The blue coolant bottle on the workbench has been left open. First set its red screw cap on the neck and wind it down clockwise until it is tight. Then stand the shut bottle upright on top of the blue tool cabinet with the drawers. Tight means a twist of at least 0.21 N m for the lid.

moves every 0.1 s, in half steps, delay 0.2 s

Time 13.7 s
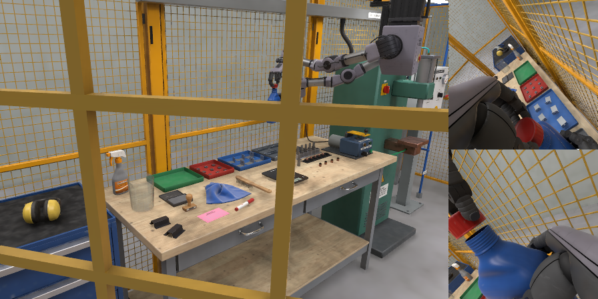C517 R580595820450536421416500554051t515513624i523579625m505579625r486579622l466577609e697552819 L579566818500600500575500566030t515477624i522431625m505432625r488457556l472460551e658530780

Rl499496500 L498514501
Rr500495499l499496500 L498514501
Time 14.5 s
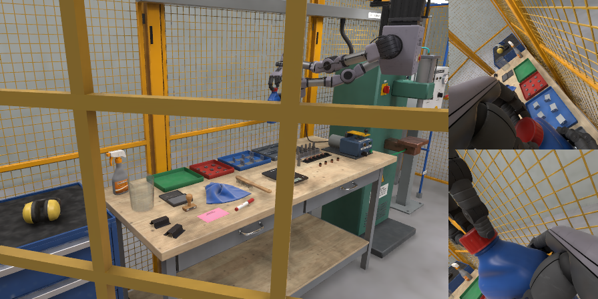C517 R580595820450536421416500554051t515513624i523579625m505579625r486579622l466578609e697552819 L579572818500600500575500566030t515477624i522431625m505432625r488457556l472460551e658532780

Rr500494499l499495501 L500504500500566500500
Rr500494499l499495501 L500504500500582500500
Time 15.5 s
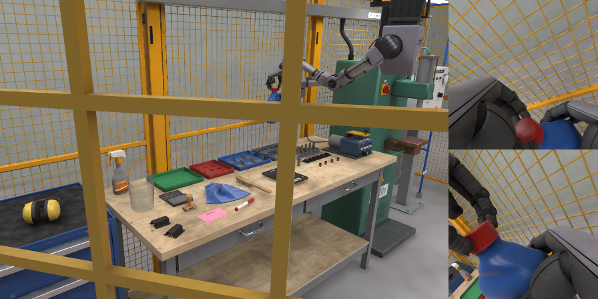C517 R580595820450536421416500554051t515513624i523579625m505579625r486579621l466578609e697552819 L579572818500600500583500445030t515477624i522431625m505432625r488457556l472460551e662556768

Rr500495500l498496500 L499502498502594499500
Rr500495499l498496500 L500502500500594500500
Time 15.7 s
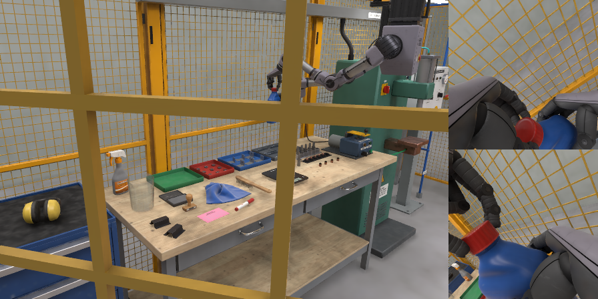C517 R580595820450536421416500554051t515513624i523579625m505579625r486579621l466578609e697552819 L579572818500600500561500420030t515477624i522431625m505432625r488457556l472460551e657555764

Rr500494499l498496500 L497502499500586500500
Rr500494499l498495500 L499502498502574499500
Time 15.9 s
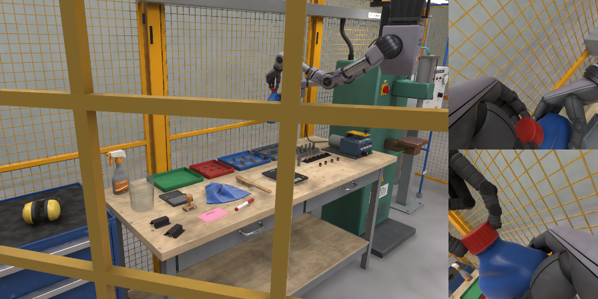C517 R580595820450536421416500554051t515513624i523579625m505579625r486579622l465578609e697552819 L579572818500600500532500405030t515477624i522431625m505432625r488457556l472460551e651552761

Rr500495499l498495500 L499502498501558497500
Rr500495499l498495500 L499502498499542498500
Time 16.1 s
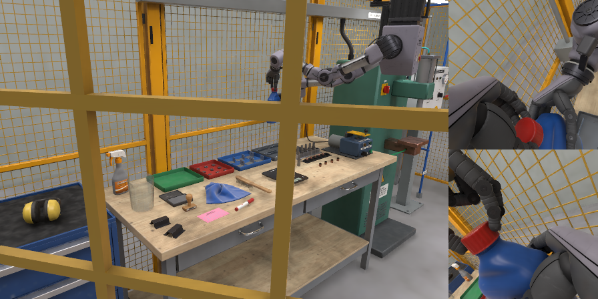C517 R580595820450536421416500554051t515513624i523579625m505579625r486579621l466578609e697552819 L579572819499600500501500400030t515477624i522432625m505432625r488457556l472460551e645545760

Rr500495499l498495500 L500502500500526500500
Rt506547484i499477495r499495500l498495501
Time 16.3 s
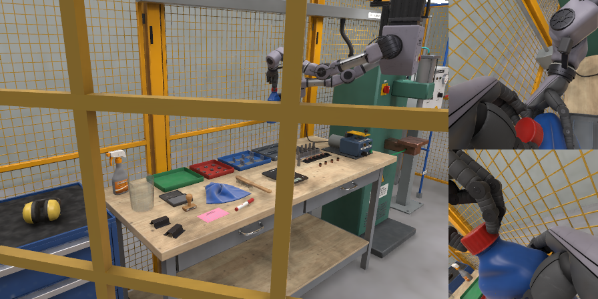C517 R580595820450536421416500554051t515513624i523579625m505579625r486579621l466577609e697552819 L579572818500600500480500402030t515477624i522431625m505432625r488457556l472460551e641538760

Ri499477495r499495500l498495501 L499502498500504500500
Ri499477495r499495499l498496500
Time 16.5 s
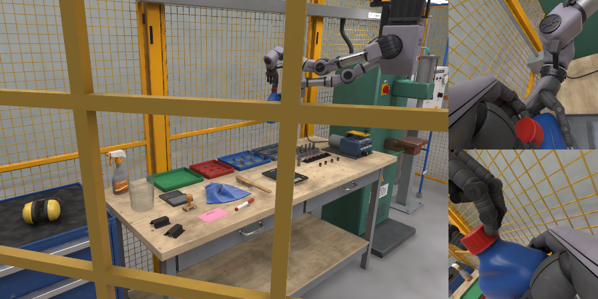C517 R580595820450536421416500554051t515513624i523579625m505579625r486579621l466577609e697552819 L579572818500600500470500405030t515477624i522431625m505432625r488457556l472460551e639533760

Ri499477495r499494499l498497500
Ri499477495r499494499l498497500
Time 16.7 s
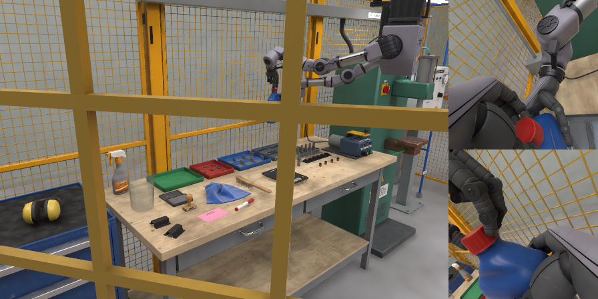C517 R580595820450536421416500554051t515513624i523579625m505579625r486579622l466578609e697552819 L579572818500600500468500405030t515477624i522431625m505432625r488457556l472460551e639533760

Ri499477495r499495499l498496500 Lt501478494i499512497m500510497
Ri499477495r499495499l498496500 Lt500499500i500501500m500501500
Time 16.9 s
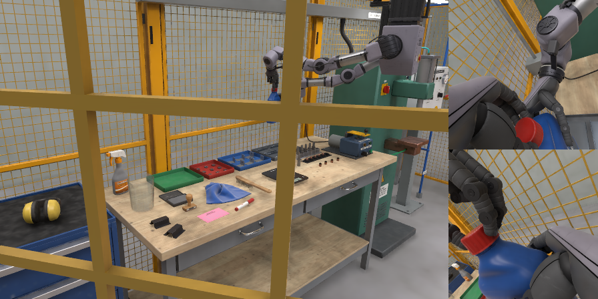C517 R580595820450536421416500554051t515513624i523579625m505579625r486579621l466578609e697552819 L579572818500600500468501405030t515477624i522431625m505432625r488457556l472460551e639532760

Ri499477495r499495499l498496500 L498500501t500501500i500499500m500499500
Ri499477495r499495500l498496500
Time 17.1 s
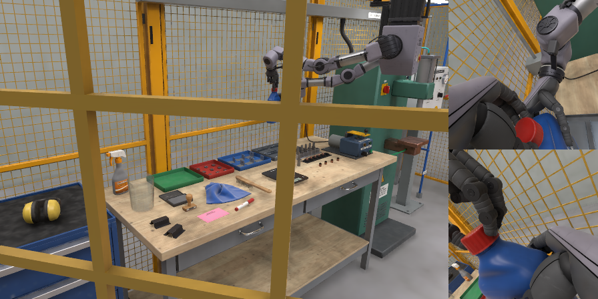C517 R580595820450536421416500554051t515513624i523579625m505579625r486579621l465578609e697552819 L579572818500600500468501405031t515477624i522431625m505432625r488457556l472460551e639532760

Ri499477495r499495500l498496500 Lt500499500i500499500m500499500
Ri499477495r499495500l498496500 Lt500500499i500499500m500499500
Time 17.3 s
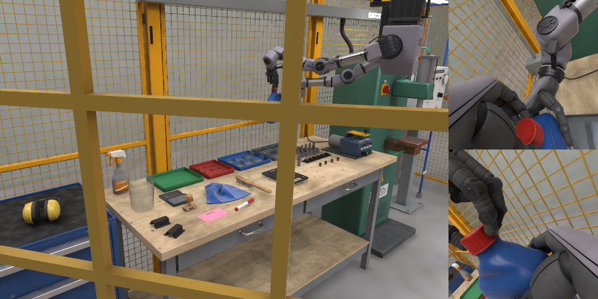C517 R580595820450536421416500554051t515513624i523579625m505579625r486579621l465578609e697552819 L579572818500600500468501405034t515480624i522430625m505431625r488457556l472460551e639532760

Ri499477495r499494499l498495500 L499502498500486500500t500503499i500495500m500495500
Ri499477495r499494499l498495500 L499500498500462500500t500507500i501490500m500490500r500502504l500501504
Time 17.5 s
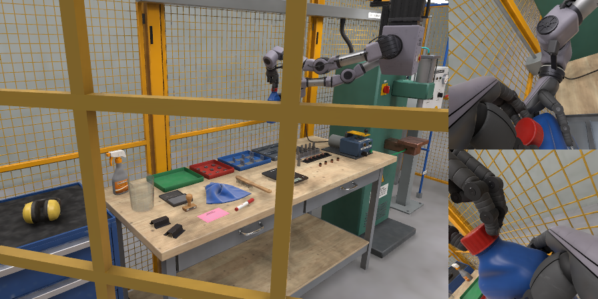C517 R580595820450536421416500554051t515513624i523579625m505579625r486579622l465578609e697552819 L579572818500600500468500405035t515480624i523430625m505431625r488457556l472460551e639532760

Ri499477495r499494499l498495500 L500500500500436500500t500506500i501492500r500503507l501502505
Ri499477495r499495499l498495501 L499500503498414501500t500502501i500497500m500497500l501502506
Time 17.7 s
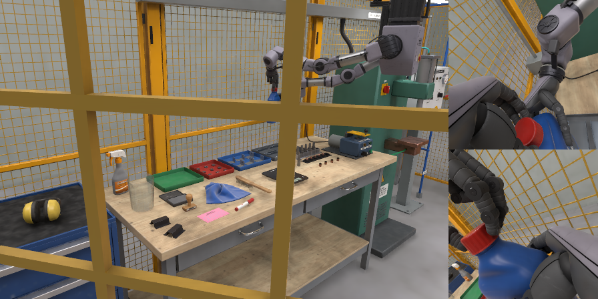C517 R580595820450536421416500554051t515513624i523579625m505579625r486579622l466578609e697552819 L579572818500600500472500404037t515481624i523428625m505429625r488457556l472460551e639534760

Ri499477495r499495499l498495501 L499500503500402500500t500499500i500501500r500501505l500501504
Ri499477495r499495499l498496500 L500498500500396500500t500498500i500502500r500500504l500501503
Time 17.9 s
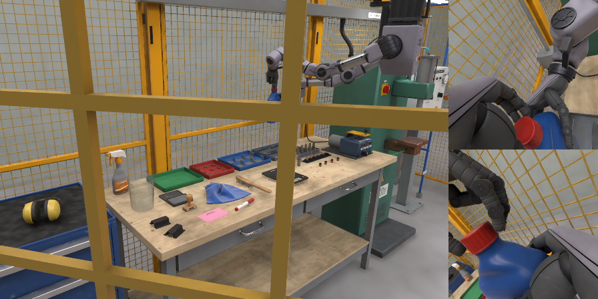C517 R580595820450536421415500553051t516513624i523579625m505579625r486579622l466577609e697552819 L579572818500600500493500400049t515486624i523421625m505422625r488459560l473461554e643543759

Ri499477495r499495500l497497500 L500498500500394500500l500500502
Ri499477495r499495500l497497500 L498498501498396501500
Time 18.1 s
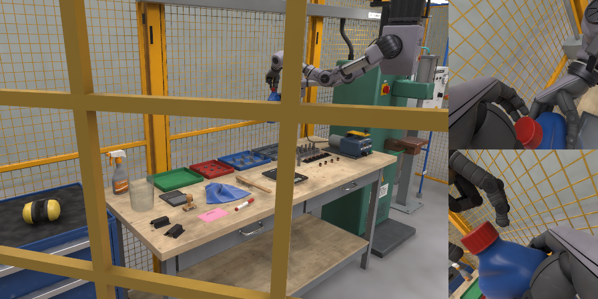C517 R580595820450536421415500553051t516513624i523579625m505579625r486579621l466577609e697552819 L579573818500600500527500404049t515485624i523421625m505422625r489460563l473462557e650551760

Ri499477495r499495500l498496500 L498500501498394501500
Ri499477495r499494499l498496500 L497498502498396501500
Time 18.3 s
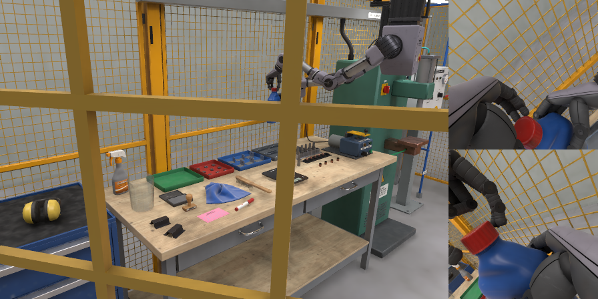C517 R580595820450536421415500553051t516513624i523579625m505579625r486579621l466577609e697552819 L579573818501600500561500421047t515485624i523422625m505423625r489460565l473463559e657555763

Ri499477495r499494499l498496500 L499498503497396502500
Ri499477495r499494499l498496500 L499498503497394502500
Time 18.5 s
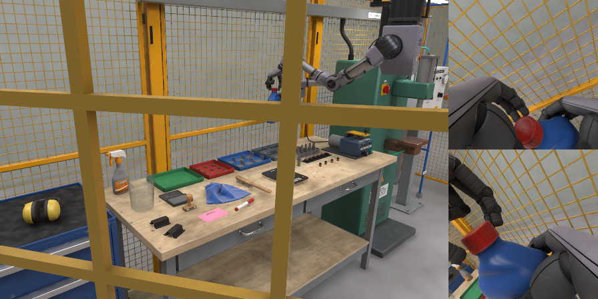C517 R580595820450536421415500553051t515513624i523579625m505579625r486579622l466578609e697552819 L579573818501600501586499448047t515484624i523422625m505423625r489460566l473462559e662556768

Ri499477495r499495499l498496500 L499498503497394502500
Ri499477495r499495499l498496500 L497498502498394501500
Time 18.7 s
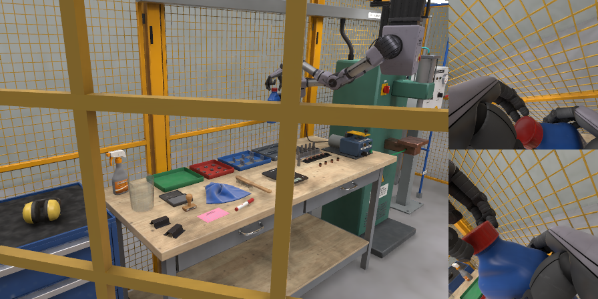C517 R580595820450536421415500553051t516513624i523579625m505579625r486579622l466577609e697552819 L579573818501600501599499483047t515484624i523422625m505423625r489460566l473462559e665554772

Ri499477495r499495499l498496500 L497496502498408501500
Ri499477495r499495499l498495500 L498496501498426501500
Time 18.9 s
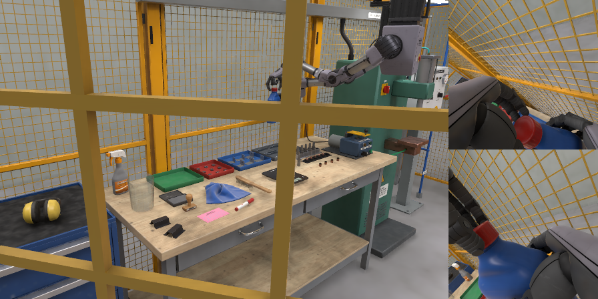C517 R580595820450536421416500553051t516513624i523579625m505579625r486579622l466577609e697552819 L579573818501600501598499521047t515484624i523422625m505423625r489460566l473462559e665548776

Ri499477495r499495500l498495500 L499498498498452501500
Ri499477495r499495500l498495500 L499498498500478500500
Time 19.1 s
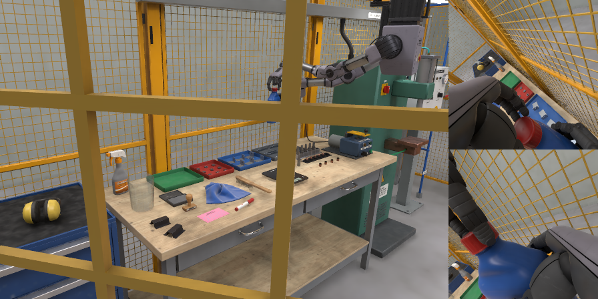C517 R580595820450536421416500554051t516513624i523579625m505579625r486579621l466577609e697552819 L579573818500600501585499552047t515484624i523422625m505423625r489460566l473462559e661539779

Ri499477495r499495500l498495500
Ri499477495r499494499l498495501
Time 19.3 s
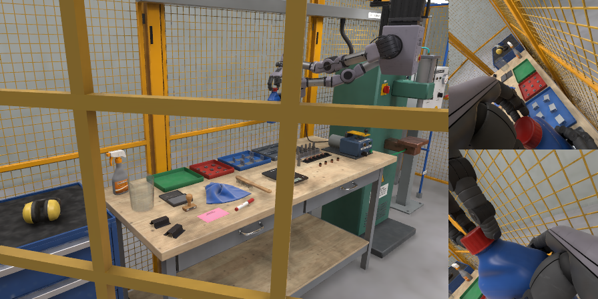C517 R580595820450536421416500554051t516513624i523579625m505579625r486579621l466577609e697552819 L579572818500600500574500568047t515484624i523422625m505423625r489460566l473462559e658530780

Ri499477495r499494499l498495501
Ri499477495r499494499l498496500 Lt500497500i500503500m500503500
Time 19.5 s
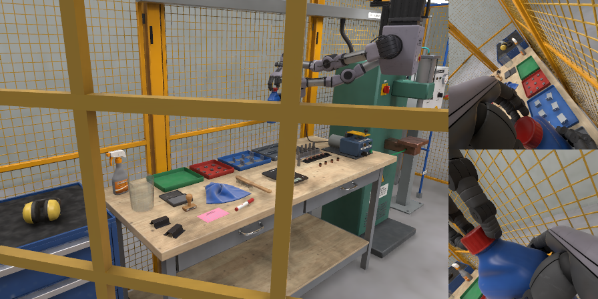C517 R580595820450536421416500553051t516513624i523579625m505579625r486579622l466577609e697552819 L579572818500600500572500570047t515484624i523422625m505423625r489460566l473462559e657529780

Ri499477495r499495499l497497500 Lt500493500i499507500m500507500
Ri499477495r499495499l497497500 Lt500490500i499510500m500509500
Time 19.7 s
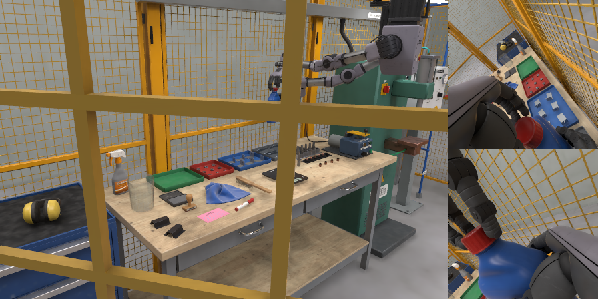C517 R580595820450536421415500553051t516513624i523579625m505579625r486579622l466577609e697552819 L579572818500600500572500570047t515484624i523422625m505423625r489460566l473462559e657529780

Ri499477495r499495499l497496500 Lt500489500i499511500m500511500
Ri499477495r499495499l497496500 Lt500502500i500499500m500502500
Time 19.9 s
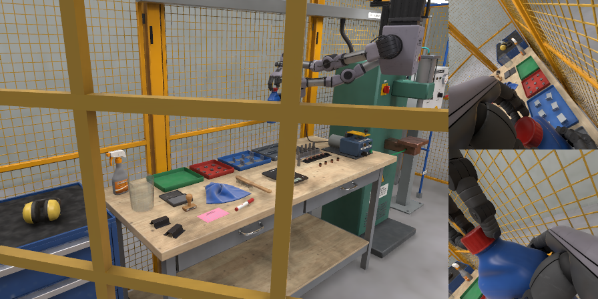C517 R580595820450536421415500553051t516513624i523579625m505579625r486579622l466577609e697552819 L579572818500600500572500570041t515482624i523425625m505426625r489460566l473462559e657529780

Ri499477495r499495499l497496500 Lt501485496i500507498m500506497r500500499l500500499
Ri499477495r499495500l497496500 Lt503468489i499514495m500513494r500500497l500500497
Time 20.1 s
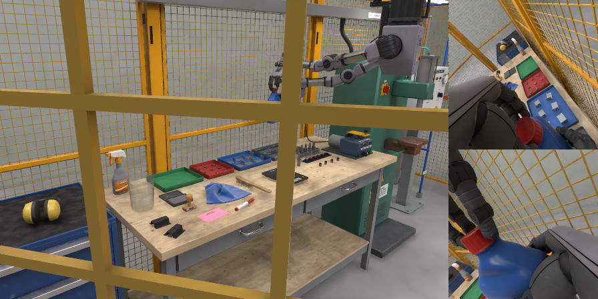C517 R580595820450536421415500553051t515513624i523579625m505579625r486579621l466577609e697552819 L579572818500600500572500570034t515479625i523430626m505430626r489460566l473462559e657529780

Ri499477495r499495500l497496500 Lt505457481i498522492m500519491
Ri499477495r499495500l497496500 L498500501500510500500t505459483r500500497
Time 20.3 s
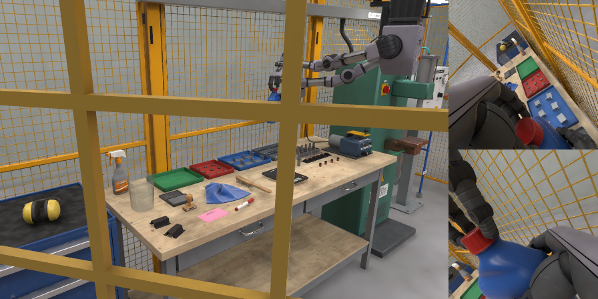C517 R580595820450536421416500554051t515513624i523579625m505579625r486579621l466577609e697552819 L579572818500600500572500570034t515479624i523430625m505431625r489460566l473462559e657529780

Ri499477495r499494499l497495500 L498500501500530500500t505458482i498523492m500521491r500500497l500500498
Ri499477495r499494499l497495500 L500502500500554500500l500500498
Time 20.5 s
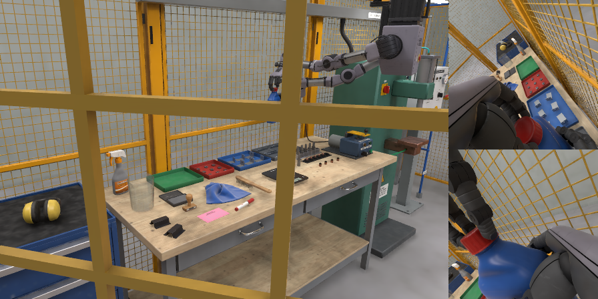C517 R580595820450536421416500553051t516513624i523579625m505579625r486579622l466577609e697552819 L579573818500600500572500570031t515476624i523430625m505431625r489460563l473462557e657529780

Rt505547483i499477495r499495499l497495500 L500502500500576500500r500500497l500500498
Ri499477495r499495499l497496501 L500500500500592500500l500499498
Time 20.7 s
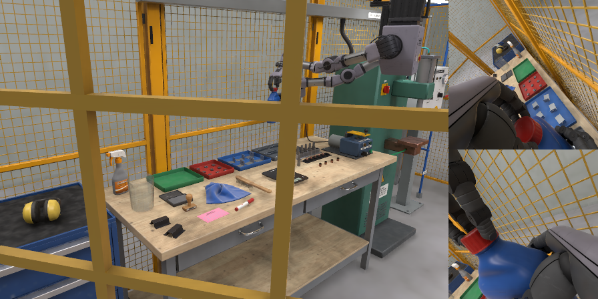C517 R580595820450536421416500554051t516513624i523579625m505579625r486579622l466577609e697552819 L579572818500600500578500563030t515476624i523431625m505431625r489460562l473462556e658533780

Ri499477495r499495499l497496501 L499500498501596502500r500499497l500499498
Ri499477495r499495499l497496500 L499500498501598502500
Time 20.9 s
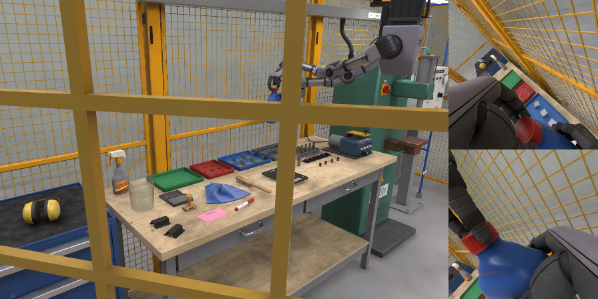C517 R580595820450536421416500554051t516513624i523579625m505579625r486579622l466577609e697552819 L579573818501600500591499541030t515476624i522431625m505431625r489460560l473462555e662543778

Ri499477495r499495499l497497500 L499500498499598503500r500499498l500499498
Ri499477495r499495500l497497500 L498500501500596500500
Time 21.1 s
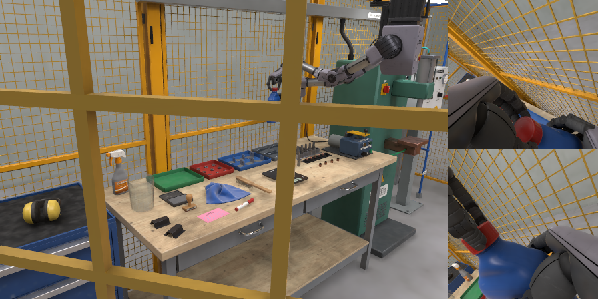C517 R580595820450536421416500554051t516513624i523579625m505579625r486579621l466577609e697552819 L579573818501600500600499508030t515476624i522431625m505431625r488459559l473461553e665550775

Ri499477495r499495500l497496500 L498500501500596500500
Ri499477495r499495500l497496500 L498500501500598500500r500499499l500499499
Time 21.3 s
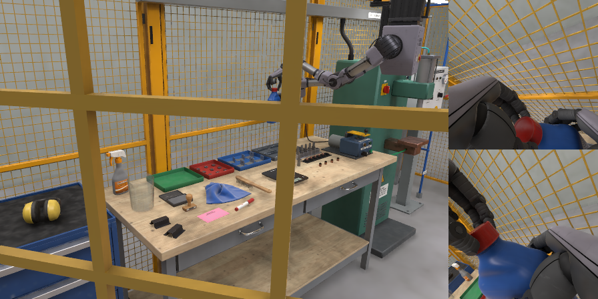C517 R580595820450536421416500554051t515513624i523579625m505579625r486579621l466578609e697552819 L579573818500600500596500473030t515476624i522431625m505431625r488459557l473461552e665555771

Ri499477495r499494499l497496500 L498500501502598499500
Ri499477495r499494499l497495500 L498498501502592499500
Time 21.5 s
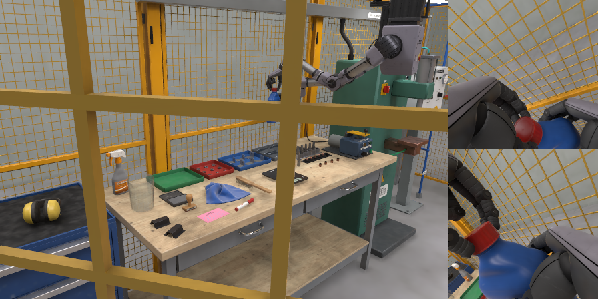C517 R580595820450536421416500554051t515513624i523579625m505579625r486579622l465578609e697552819 L579573818500600499582500443030t515476624i522431625m505431625r488458557l472460551e662556767

Ri499477495r499494499l497495500 L499498498502580499500
Ri499477495r499495499l497495500 L500500500502568499500
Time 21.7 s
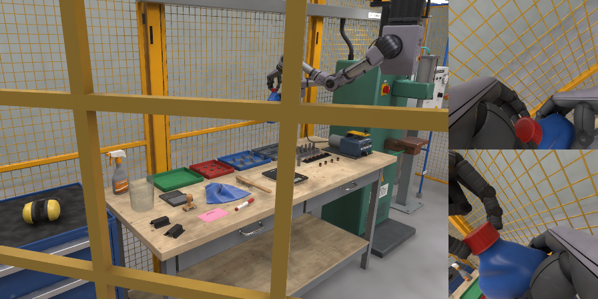C517 R580595820450536421416500554051t515513624i523579625m505579625r486579622l465578609e697552819 L579573818500600499557500418030t515476624i522431625m505431625r488458556l472460551e657555763

Ri499477495r499495499l497495500 L500500500501556497500
R498496501t505547483i499477495r499495500l497495500 L500498500501544497500
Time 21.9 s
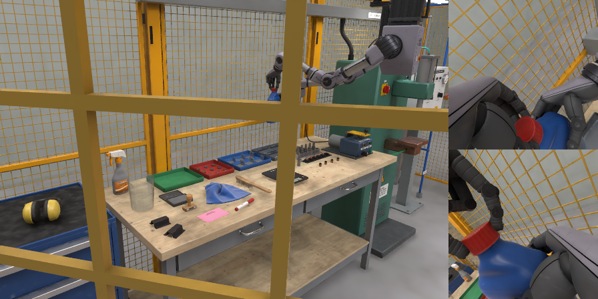C517 R580595820450536422416500554051t515513624i523579625m505579625r486579622l466577609e697552819 L579573818499600499531500405030t517476624i523430625m505432625r488458556l472460551e651552761

Rt505546484i499478496r499495500l497496500 L500498500502534499500
Ri499478496m500488498r499495500l497496501 L500500500502522499500t499458481m500519492
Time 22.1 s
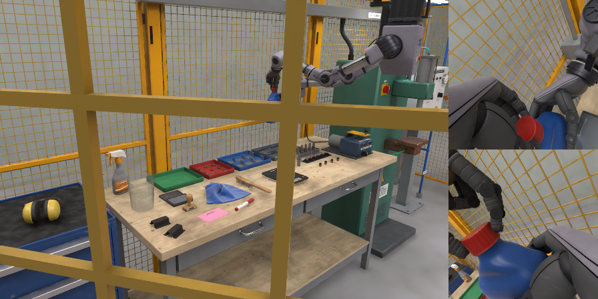C517 R580595820449536422416500554051t515513624i523579625m505579625r486579621l466577609e697553818 L579573818499600500512500401030t520476624i523430625m505432625r488458556l472460551e647548760

Ri499479496r499495499l497496501
Rt505545485i499479496r499495499l497496500 Lt496458481
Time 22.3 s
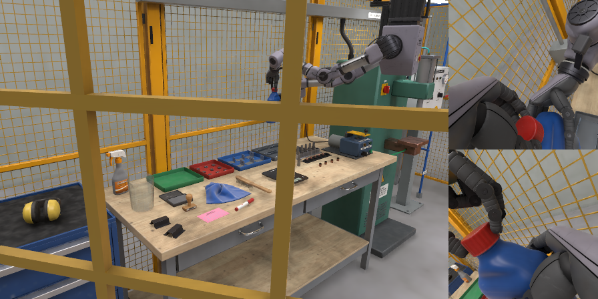C517 R579595820449536422416499554051t515513624i523579625m505579625r486579622l466577609e697553818 L579573818500600500500500400030t521476624i523430625m505433624r488458556l472460551e645545759

Ri499479496r499495499l497497500
Rt505544485i499479496r499495500l497497500 Lt495459481i498524492
